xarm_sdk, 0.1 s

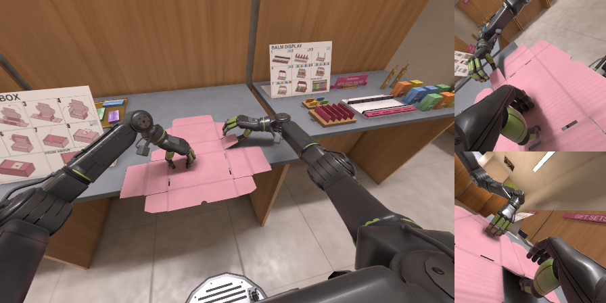R 633 -159 894, 21 66 -72, 20 70 69, 41, tips 14 19 124, 21 74 126, 4 75 125, -12 75 122, -28 77 109. L 535 61 869, 0 11 -99, 1 99 11, 37, tips 15 -19 124, 21 -71 124, 4 -72 125, -12 -74 122, -28 -77 109. Base. Camera 99 -20 1356, 68 -16 -71, -23 -97 0
right.set_servo_cartesian([632.7, -159.2, 894.4, 136.4, 0.8, 163.3])
right.set_gripper_position(362)
right.move_thumb(14.5, 18.8, 123.8)
right.move_index(21.1, 74.4, 125.5)
right.move_middle(4.1, 74.9, 125.5)
right.move_ring(-12.4, 74.7, 121.8)
right.move_little(-27.8, 76.7, 109.5)
left.set_servo_cartesian([534.9, 60.9, 869.0, 173.9, -0.3, 179.5])
left.set_gripper_position(331)
left.move_thumb(14.6, -19.1, 124.5)
left.move_index(21.4, -70.9, 124.5)
left.move_middle(4.4, -72.0, 124.6)
left.move_ring(-12.4, -74.5, 121.6)
left.move_little(-27.5, -77.2, 109.2)
base.move(0.0, 0.0, 0.0)

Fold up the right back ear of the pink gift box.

right.set_servo_cartesian([630.7, -139.9, 910.6, 144.8, 0.6, 164.9])
right.set_gripper_position(348)
right.move_thumb(14.8, 20.6, 123.5)
right.move_index(20.6, 74.9, 125.7)
right.move_middle(4.1, 74.8, 125.3)
right.move_ring(-12.4, 74.6, 121.8)
left.set_servo_cartesian([533.7, 65.0, 852.2, 172.3, -0.5, 179.7])
left.set_gripper_position(385)
left.move_thumb(14.7, -19.1, 124.5)
left.move_index(21.3, -78.3, 126.5)
left.move_middle(3.3, -77.3, 126.6)
left.move_ring(-12.5, -75.2, 121.7)
left.move_little(-27.6, -77.7, 109.3)
base.move(0.1, 0.0, 0.0)
